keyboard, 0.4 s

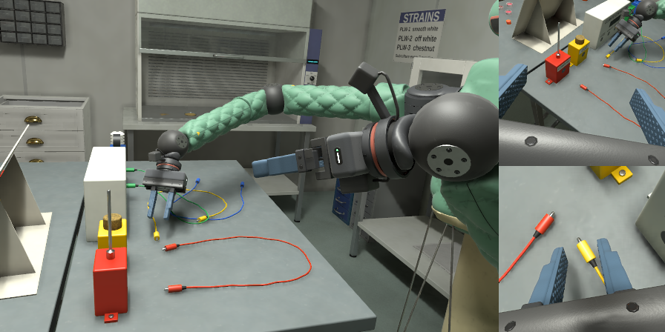R -211 449 1000, -6 76 -64, -100 0 9, 33. L 67 150 525, -69 37 62, 69 7 72, 110. Camera 512, 2 28 96, 100 -7 0

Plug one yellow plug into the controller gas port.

R> f8 s5 x4
